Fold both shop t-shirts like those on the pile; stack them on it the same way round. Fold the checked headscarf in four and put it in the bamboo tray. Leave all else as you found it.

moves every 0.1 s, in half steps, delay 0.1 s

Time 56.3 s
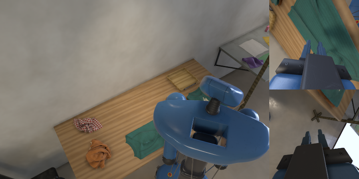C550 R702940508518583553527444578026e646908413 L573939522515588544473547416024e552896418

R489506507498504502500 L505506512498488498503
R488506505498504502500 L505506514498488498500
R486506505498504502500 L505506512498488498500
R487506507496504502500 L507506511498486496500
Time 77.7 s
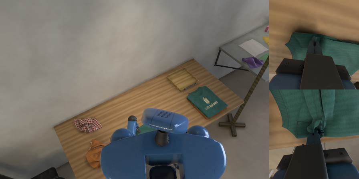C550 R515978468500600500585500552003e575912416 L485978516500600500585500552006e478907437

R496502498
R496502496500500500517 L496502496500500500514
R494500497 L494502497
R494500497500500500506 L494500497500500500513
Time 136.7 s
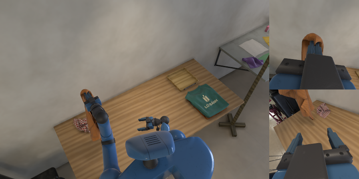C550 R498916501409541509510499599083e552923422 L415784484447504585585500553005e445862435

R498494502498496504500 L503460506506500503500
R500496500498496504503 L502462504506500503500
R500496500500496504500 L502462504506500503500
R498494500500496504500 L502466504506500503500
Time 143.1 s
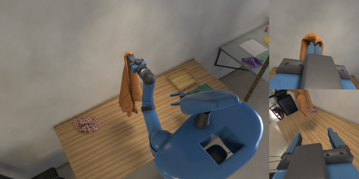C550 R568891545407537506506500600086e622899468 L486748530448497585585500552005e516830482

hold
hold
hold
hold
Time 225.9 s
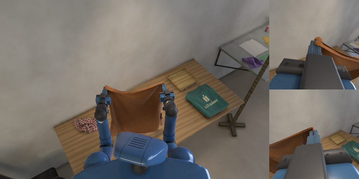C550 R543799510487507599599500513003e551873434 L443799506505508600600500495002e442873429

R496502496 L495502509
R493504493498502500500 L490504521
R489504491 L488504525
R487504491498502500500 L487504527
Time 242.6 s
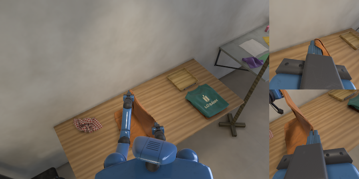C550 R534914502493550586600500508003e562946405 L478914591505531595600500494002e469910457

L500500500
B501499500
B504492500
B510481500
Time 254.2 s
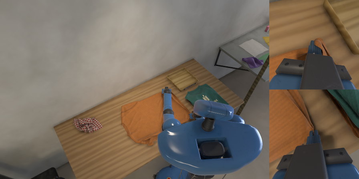C550 R629979558496589545600500509003e660960465 L573979648504568573600500495002e563918528

hold
hold
R500500500500500500508 L500500500500500500507
L500498500
R500498500
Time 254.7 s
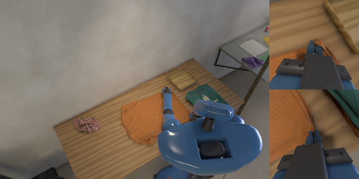C550 R629979558496589545600500509007e660960465 L573979647504568573600500495008e563918528

hold
L500500500
hold
hold
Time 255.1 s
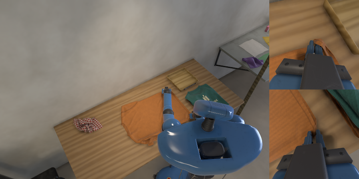C550 R629979558496589545600500509015e660960465 L573979648504568573600500495008e563918528

hold
hold
hold
R500500500500500500507 L500500500500500500508
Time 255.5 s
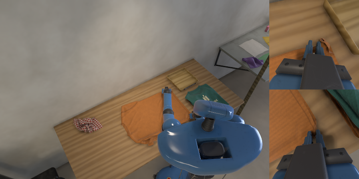C550 R629979558496589545600500509015e660960465 L573979648504568573600500495015e563918528

R500498500
L500498500
L500498498
R500498498500500500508 L500498498500500500507
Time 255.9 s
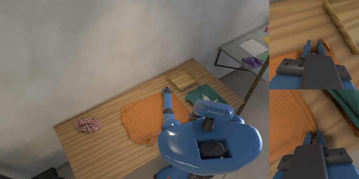C550 R629979558496589545600500509022e660960465 L573979648504568573600500495023e563917528

hold
R500498500500500500503 L500496500500500500504
R502492498 L500492500498500500500
R503486494500500500503 L500486498496500500503
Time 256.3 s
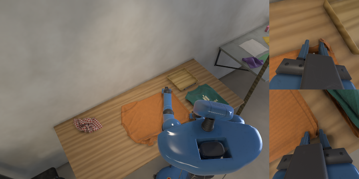C550 R629979558496589545600500509033e660960465 L573979648504568573600500495034e563918528

R505478489 L500476496496500500500
R507470487500500500504 L499470494496500500503
R507464489 L497466492496500500500
R505462491 L497464490496500500500
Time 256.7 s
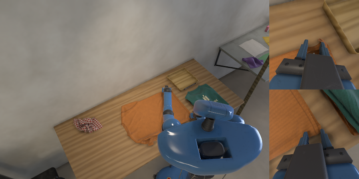C550 R630974556496589545600500509040e660960465 L573974647504570571600500495040e563920526

R501462492500496500500 L496462484494496501500
R497462492502492500500 L494460475492494501500
R495460490502490500500 L490460459490494501500
R491456487502490500500 L487456445490492499500
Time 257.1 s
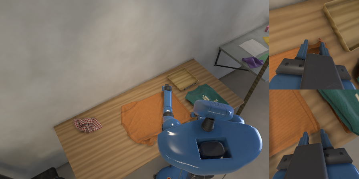C550 R630966554495589546599500512040e659959467 L572966643502573568600500497040e563924524

R485452485502490500500 L485452431490492499500
R483452488500490500500 L483452427492492501500
R489468491500492500500 L487470451494494501500
hold
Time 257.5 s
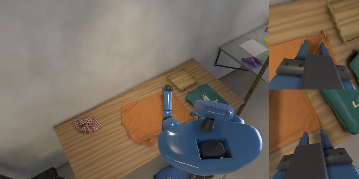C550 R627956551491588546598500519040e657959472 L569955629498578563600500503040e562933516

L500500500
hold
hold
hold
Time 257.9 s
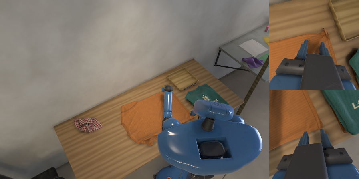C550 R627954551490588546598500521040e656959472 L568954627498579562600500504040e562934515

R500496500 L500496500
R500486500e500488500 L500486500e500488500
R500472500e502472498 L500472500e500472500
R500460500e500460500 L500460500e500460500
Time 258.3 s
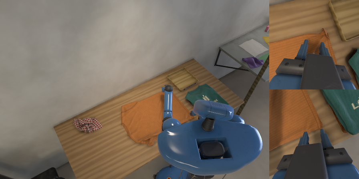C550 R627953551490588546598500521040e656958473 L568953627498579562600500504040e562933515

R500452498e498458504 L500450498e500458502
R500448498e497458508 L500446498e500458502
R500454500e498460504 L500454500e500460502
R500460502e500460500 L500462500e500460500
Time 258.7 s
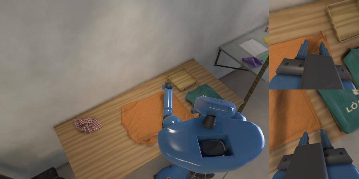C550 R627943551490588546598500521040e656949474 L568942627498579562600500504040e562923516

R500462500e502460498 L500464500e500460498
R500460498e502460498 L500460498e500460498
R500460498e500460500 L500460498e500460500
R500462500e500460500 L500462500e500460500
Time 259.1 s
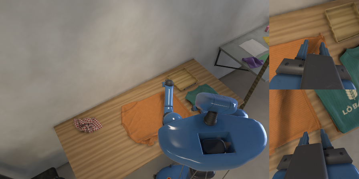C550 R627934551490588546598500521040e656939474 L568934627498579562600500504040e562914516

R500460500e500460500 L500460500e500460500
R500464500e502460496 L500464500e500462498
R500476500e505466489 L500476500e500468496
hold
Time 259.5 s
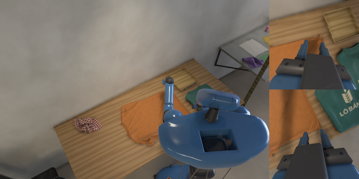C550 R627925551490588546598500521040e656931473 L568925627498579562600500504040e562906516

hold
hold
hold
hold
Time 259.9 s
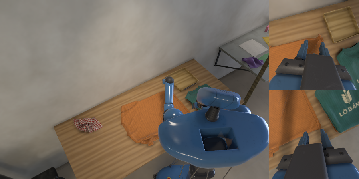C550 R627925551490588546598500521040e656929472 L568925627498579562600500504040e562904515

B500499501
B500497509
B500494522
B499490537
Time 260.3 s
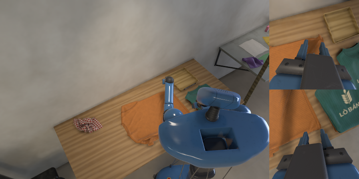C550 R626924551490588546598500522040e656929473 L566924626497579562600500505040e562904515

B499485549
B499482559
B500481567
R502498500 B500480571
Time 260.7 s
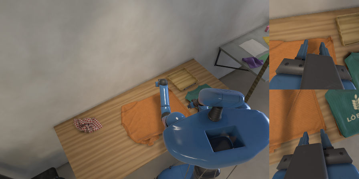C550 R615924552484588544593500536040e656929479 L545924618488579561598500519040e557904507

B500480571
L500500500 B499481568
B499483562
B499485553
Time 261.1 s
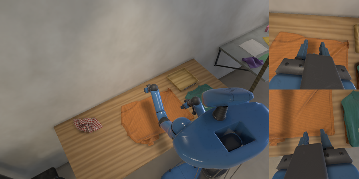C550 R598924551475588539584500555040e654929488 L516924601476579557592500539040e551904494

B500488541
B500492526
B500497512
hold
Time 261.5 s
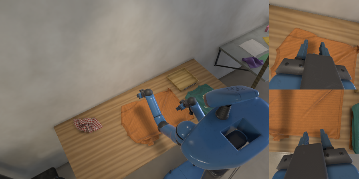C550 R589924549470588536576500565040e652929494 L501924587469579553586500551040e549904486

hold
hold
hold
hold
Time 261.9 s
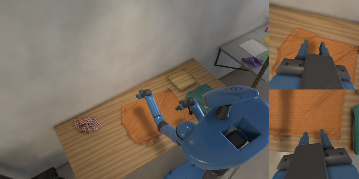C550 R588924548470588536576500565040e652929494 L500924587468579553586500551040e549904486

hold
hold
hold
R504504500500496498500 L503502488498504500500
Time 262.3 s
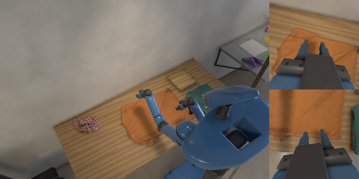C550 R588924549469588536576500565040e652929494 L500924587468579553586500551040e549904486

R510508501500492496500 L506506477496510502500
R512512503500488496500 L505510471494512503500
R512512503500488496500 L507510471494512503500
R512514503500488496500 L507510469494512503500
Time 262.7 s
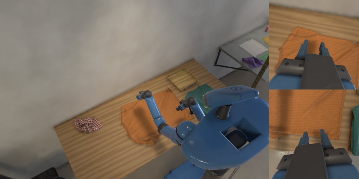C550 R590926549469589533571498570040e654929493 L501926582471580553589503545040e549907482

R513514505500486496500 L507512467494512505500
R515516505499486494500 L508512463492516505500
R518518504499484494500 L510516459490518503500
R518520504497482492500 L510516455490518505500
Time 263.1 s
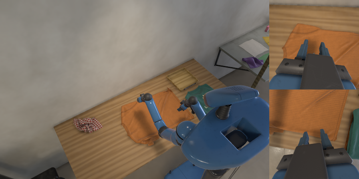C550 R593930550470590530563496577040e656929492 L503928574474582552594508535040e550912477

R521522506499480492500 L511516451490520505500
R523522506499480492500 L513518447490522505500
R525524506499478490500 L513520443488522505503
R525528508499476490500 L514522438488524505500
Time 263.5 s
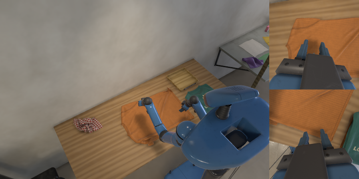C550 R598935551471593524550493586040e658930491 L506933563479584549597513519040e552917469

R527530507497474490500 L514522436489528507500
R529530507497472490500 L516524432487528507500
R529530507499472490500 L515526430485528508500
R529532509499472488500 L517526428485530508500
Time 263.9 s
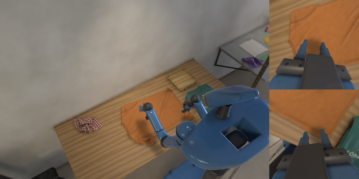C550 R603941553473595518533492594040e660930491 L509937550483587546598519500043e554921462

R531532509499472488500 L517526426484530506500
R531532509499470488500 L517526426484530506500
R531534509499470488500 L517526426485530508500
R529532509499472488500 L515526426487530507500
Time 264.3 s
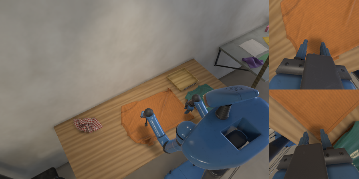C550 R610948555478597511511491599040e661930490 L513943534489592539594522475043e558925452

R529530507499472488500 L515524428487530507500
R529530507499472490500 L515524430487528507500
R527530507499474490500 L516524434487526507500
R527528507499476490500 L514522438486526505500
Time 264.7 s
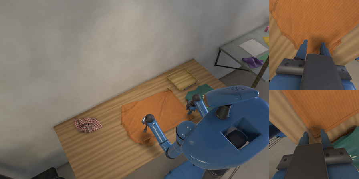C550 R616955557484599506488492599040e662930490 L516948518491594532584524452043e563929442

R525524508499476490500 L512520441486524505500
R521524506499478492500 L513518447488522505500
R521522506499480492500 L511518449490520505500
R521520506499482492500 L510516453490518505500
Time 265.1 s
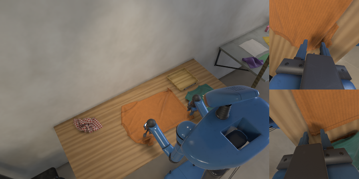C550 R621961559490599503469494595040e662930491 L519953505492597524573522435043e569930434

R517518504499484494500 L510514459490518505503
R515516505499486494500 L508514463492516505500
R515516505499486494500 L509514465494514503500
R513514505499488494500 L507510467494512503500
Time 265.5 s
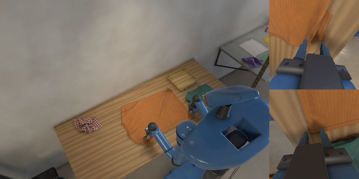C550 R626966560496600501456497590040e662930491 L521957495492598519561520424046e574930427

R512512503500488496497 L507510471494512503500
R512510503500490496500 L505510473494512503500
R510510503500490496500 L506508475494510503500
R506506501 L503504486
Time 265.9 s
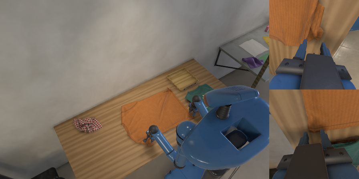C550 R628969561499600500449499586038e662930491 L523959489492598516554518418046e577930424

hold
hold
hold
hold
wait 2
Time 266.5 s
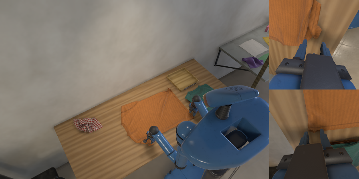C550 R629969561500600500447500585037e663930491 L523959487491599515553517417046e578930423

hold
L500500498
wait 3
R498504500 L504508500498500500497
R496512500 L508518499496500498495
R494518501 L512528499494502497500
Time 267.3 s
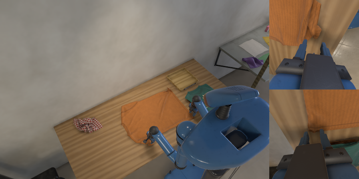C550 R629970561500600500447500585037e663930491 L523960487491599514553517417046e578930423

R494520501 L512534499491502495500
R494524499 L514542499489500493496
R492530499 L512548499487500493492
R494532501 L510550499487500493500
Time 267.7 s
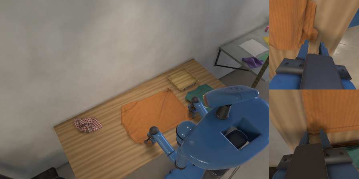C550 R627974561500600500447500585037e663930490 L526968487495600508553509415037e578930422

R498530500 L508550501489500493500
R500526500 L504546502
R500522500 L502538500
R500518500 L502530500
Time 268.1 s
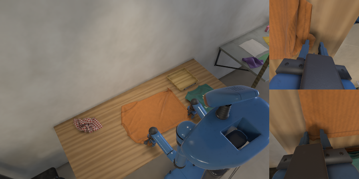C550 R627981561500600500447500585037e663930490 L528979487500600500553500415033e576930424

R500514500 L502522500
L500512498
hold
R500504500
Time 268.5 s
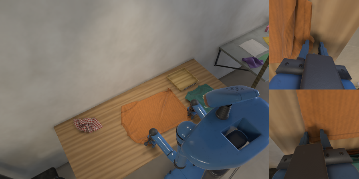C550 R627984561500600500447500585037e663930490 L528983487499600501553501415033e577930423

hold
R500502500500500498493 L502508498498500498495
R498502502 L500508500
R496504504500500500490 L500508500498500498489
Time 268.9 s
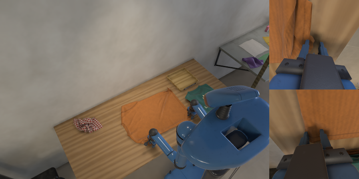C550 R627984561500600500447500585037e663930490 L528983487499600501553502415033e577930423

R497504506 L500508500
R497502506498500500490 L498508502498500498484
R497502506
R496504504500500500492 L500508500496500498494
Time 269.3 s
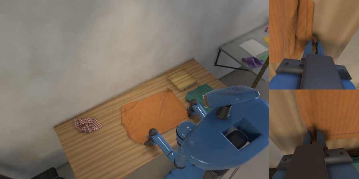C550 R626984562500600500447500585019e662930491 L527983488499600502552502415016e576930424

R496502504
R496502504500500500496 L500508500498500498497
R495504507
R495504507500500500495 L500508500498500498495
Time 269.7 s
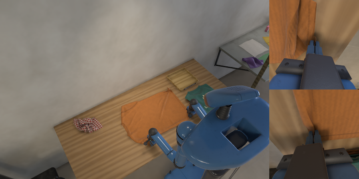C550 R626984563500600500447500585007e662930492 L527983488499600501553501415006e576930425

R495504507 L498508502
R497504506
R496504504
hold
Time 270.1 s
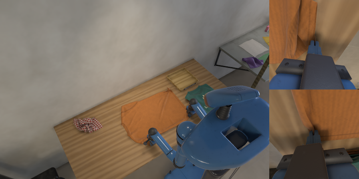C550 R625984564500600500447500585004e661930493 L527983488500600501552501415003e576930425

hold
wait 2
L502502498
L503494494
L507488489
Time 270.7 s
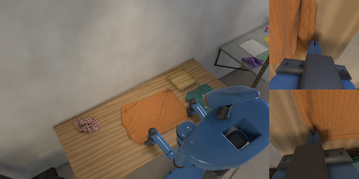C550 R625984564500600500447500585004e661930493 L527983488500600501552501415003e576930425

L511482487
L513480485
L514484483
L518490480
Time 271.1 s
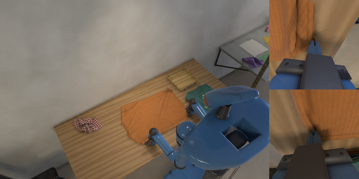C550 R624984564500600500447500585004e661930493 L529979486500600500552500415003e578930422

L520496478
L520500478
L520504478
L518506480
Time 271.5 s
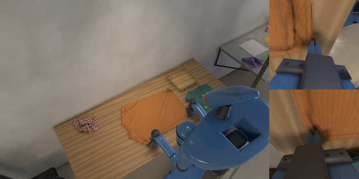C550 R624984564500600500447500585004e661930493 L533978481500600500553500415003e581930418

L517508484
L513510487
L509508489
L505504493
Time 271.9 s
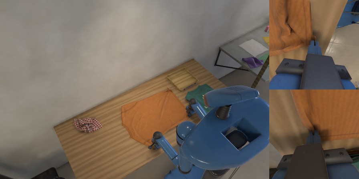C550 R624984564500600500447499585004e661930493 L537980477500600500553500415003e585929413

hold
hold
L500500502
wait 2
R500500500 L498490504502500502500
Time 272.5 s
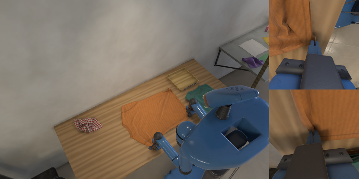C550 R624984564500600500447500585004e661930493 L538980476500600500553500415003e585929412

R500498502498500498500 L497480508
R498496502 L495476509504500502500
R498494502 L493476511504500504500
R498490502 L491474513504500504500
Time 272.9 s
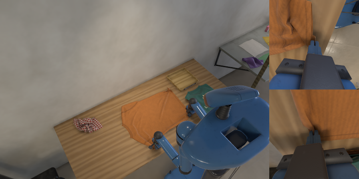C550 R624983564501600499447501585004e661930494 L537977477499600502552503415003e585929412

R498490502 L491472515506500503500
R498490504498500500500 L490470517506498503500
R498490504498500498500 L488468519506500503500
R497490506498500498500 L486464523507500505500
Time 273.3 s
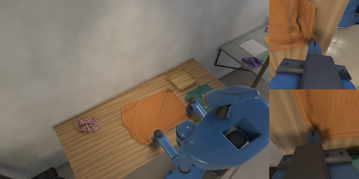C550 R624981565501600499447501585004e660929496 L534970481495600507553508415003e583929415

R495490507 L484464526507500505500
R497488506 L481462530509500505500
R497488506498500498500 L479462534509500505500
R495488509 L476462539509500505500
